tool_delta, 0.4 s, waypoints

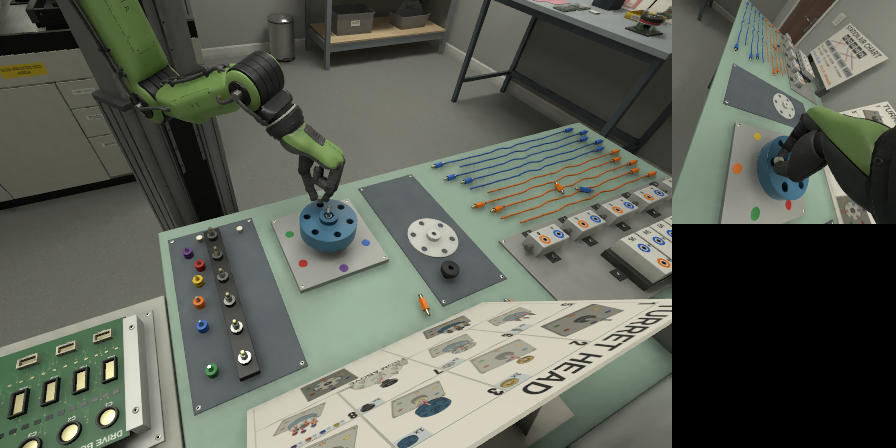R -7 422 454, -2 98 -21, 100 0 -10, 1, tips 15 35 124, 16 57 125, 7 45 63, -10 43 56. Base. Camera 1365, 4 74 67, 100 -5 0

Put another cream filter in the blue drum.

R501500506500500500499t501509498i502492497m500500500r500499500 B500500500
